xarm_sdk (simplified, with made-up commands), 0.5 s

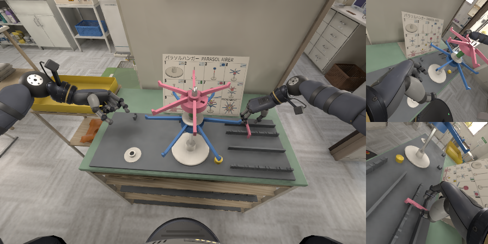R 570 -316 88, 0 0 -100, 7 100 0, 30, tips 15 25 124, 23 69 125, 6 70 125, -10 41 66, -21 39 59. L 466 219 249, -50 -67 -55, -86 45 22, 39, tips 15 -10 124, 15 -84 125, 7 -43 74, -10 -40 66, -22 -39 59. Base. Head 0 51. Camera 126 0 628, 63 0 -78, 0 -100 0
right.set_servo_cartesian([570.4, -316.0, 87.6, -179.8, 0.0, 175.9])
right.set_gripper_position(263)
right.move_thumb(15.0, 24.7, 124.3)
right.move_index(23.2, 69.1, 125.0)
right.move_middle(6.0, 69.6, 125.2)
right.move_ring(-9.9, 40.5, 65.9)
right.move_little(-21.2, 38.7, 59.3)
left.set_servo_cartesian([466.1, 218.7, 248.6, 158.0, -53.8, -99.7])
left.set_gripper_position(343)
left.move_thumb(15.4, -9.7, 124.3)
left.move_index(15.4, -83.7, 125.3)
left.move_middle(6.5, -43.4, 74.1)
left.move_ring(-9.7, -40.3, 65.9)
left.move_little(-21.6, -39.3, 59.4)
base.move(0.0, 0.0, 0.0)
head.move(0.0, 50.9)

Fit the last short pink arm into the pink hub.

right.set_servo_cartesian([570.8, -315.7, 67.6, -180.0, 0.1, 175.8])
right.set_gripper_position(172)
right.move_thumb(15.0, 30.5, 124.3)
right.move_index(23.2, 63.8, 125.0)
right.move_middle(6.0, 63.1, 125.2)
right.move_ring(-9.9, 40.5, 65.6)
right.move_little(-20.5, 38.8, 59.0)
left.set_servo_cartesian([466.3, 219.0, 248.6, 158.0, -53.8, -99.7])
left.set_gripper_position(345)
left.move_thumb(15.4, -10.5, 124.4)
left.move_index(15.4, -83.9, 125.3)
left.move_middle(6.5, -44.1, 74.2)
left.move_ring(-10.6, -40.3, 66.0)
left.move_little(-21.4, -39.4, 59.5)
